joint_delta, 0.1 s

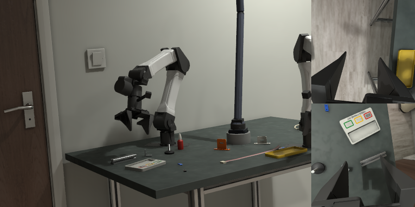R joints -21 -27 136 47 75 108, 331 -312 917, 47 10 -88, 74 -59 32, 75. L joints -26 -6 121 58 68 110, 358 329 909, 27 -29 -92, -72 -69 0, 75. Camera 2129 467 1256, -92 -36 -12, -36 93 -7

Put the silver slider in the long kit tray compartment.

R511517495498513474500
